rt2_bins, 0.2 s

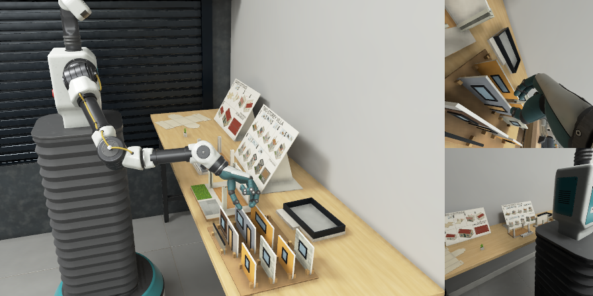R 498 -659 138, 6 -57 -82, 100 3 5, 26, tips 15 27 124, 23 67 125, 6 68 125, -10 41 66, -21 39 60. Base. Camera 111 -1671 788, 27 88 -38, 96 -29 0

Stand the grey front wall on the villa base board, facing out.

0 128 128 115 128 128 128 186 128 128 128 128 128 128 128 128 128 128 128 128 128 128 128 128 128 128
